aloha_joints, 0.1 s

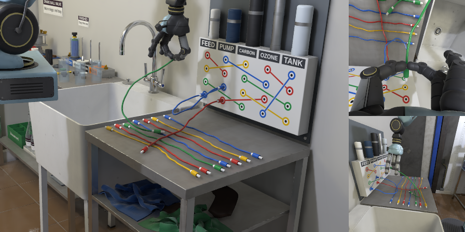R joints -20 30 1 104 9 41 -97, 684 261 1117, 5 13 -99, -35 93 10, 0, tips 0 -13 159, 30 100 173, 0 10 161, -30 100 174. Torso joints 632. Base. Camera -33 -1335 1436, 40 87 -30, 91 -40 5
[-0.343, 0.527, 0.014, 1.816, 0.150, 0.708, -1.686, 0.00, 0.000, -0.013, 0.159, 0.030, 0.100, 0.173, 0.000, 0.010, 0.161, -0.030, 0.100, 0.174, 0.632, 0.000, 0.000, 0.000]

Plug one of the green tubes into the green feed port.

[-0.375, 0.655, -0.005, 1.718, 0.172, 0.708, -1.676, 0.00, 0.000, 0.007, 0.145, 0.030, 0.098, 0.174, 0.000, -0.021, 0.138, -0.030, 0.099, 0.174, 0.633, 0.000, 0.000, 0.000]
